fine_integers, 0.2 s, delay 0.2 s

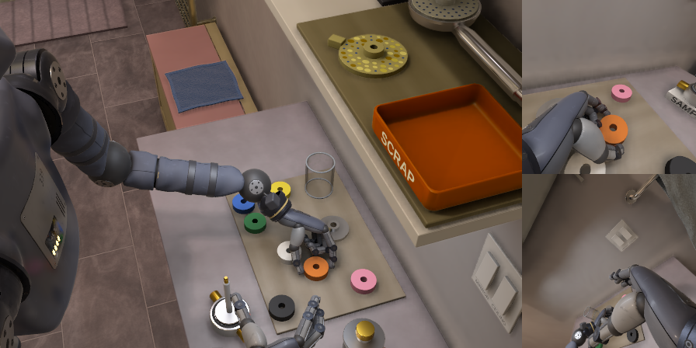R 429 -85 347, 9 99 -14, 99 -11 -12, 96, tips 15 -12 123, 21 106 124, 4 106 125, -13 107 122, -28 104 102. L 548 207 23, 8 -65 -76, -99 -12 0, 36, tips 15 -11 124, 15 -80 126, 6 -44 75, -10 -40 66, -21 -39 59. Camera 379 -590 1140, 5 70 -72, 100 -9 -2
42857,-8491,34745,-14373,-11587,-11161,9600,1493,-1201,12307,2112,10563,12425,394,10631,12533,-1255,10666,12163,-2815,10435,10224,54753,20697,2261,19311,-17047,7202,3552,1519,-1147,12449,1478,-8032,12580,629,-4367,7475,-1012,-4010,6631,-2138,-3918,5935

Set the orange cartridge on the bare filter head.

42828,-8470,34791,-14368,-11598,-11163,9600,1492,-1200,12307,2112,10562,12425,393,10631,12533,-1256,10666,12164,-2815,10434,10224,54231,20654,4647,19323,-17036,7210,1624,1536,-2633,12295,1585,-6670,12384,630,-4367,7225,-1012,-4010,6331,-2092,-3919,5625
